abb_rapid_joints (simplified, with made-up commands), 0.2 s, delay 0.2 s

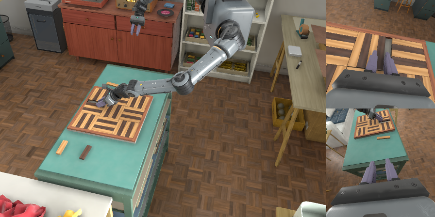R joints 52 80 -62 94 -46 38 -137, 499 -368 217, 30 76 -57, 93 -36 0, 29. L joints 58 28 -80 58 -16 -15 -105, 750 162 49, 72 -29 -63, -37 -93 0, 22. Torso joints 467. Base. Camera 611 1545 1234, -13 -73 -67, -99 14 4
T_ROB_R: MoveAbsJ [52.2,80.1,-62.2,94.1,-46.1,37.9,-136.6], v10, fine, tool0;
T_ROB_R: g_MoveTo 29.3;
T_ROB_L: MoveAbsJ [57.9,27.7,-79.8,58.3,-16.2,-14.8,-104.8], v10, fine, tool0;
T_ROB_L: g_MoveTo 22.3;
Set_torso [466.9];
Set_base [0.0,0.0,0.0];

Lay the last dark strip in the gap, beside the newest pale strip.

T_ROB_L: MoveAbsJ [57.9,27.8,-79.7,57.8,-16.2,-14.1,-104.9], v10, fine, tool0;
T_ROB_L: g_MoveTo 32.3;
